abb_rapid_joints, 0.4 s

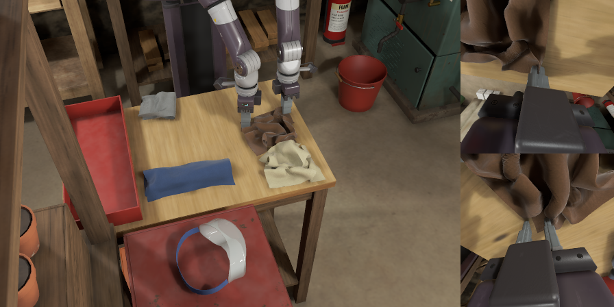R joints -27 77 19 44 -2 39 -43, 519 42 813, 2 -1 -100, 95 -32 2, 29. L joints -1 65 20 75 0 16 -89, 501 183 813, 5 0 -100, -100 0 -5, 3. Torso joints 814. Base. Camera 1597 -250 1874, -66 14 -74, 24 97 -3
T_ROB_R: MoveAbsJ [-27.2,76.9,18.9,44.1,-2.0,39.3,-42.6], vmax, fine, tool0;
T_ROB_R: g_MoveTo 28.8;
T_ROB_L: MoveAbsJ [-0.8,65.4,20.0,75.3,0.2,16.3,-89.3], vmax, fine, tool0;
T_ROB_L: g_MoveTo 2.7;
Set_torso [813.7];
Set_base [0.0,0.0,0.0];

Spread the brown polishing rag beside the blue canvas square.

T_ROB_R: MoveAbsJ [-27.2,77.7,18.6,43.5,-2.0,39.4,-42.7], vmax, fine, tool0;
T_ROB_R: g_MoveTo 25.7;
T_ROB_L: MoveAbsJ [-0.8,66.0,19.9,74.8,0.1,16.7,-89.2], vmax, fine, tool0;
T_ROB_L: g_MoveTo 0.0;
Set_base [0.1,-0.1,0.0];
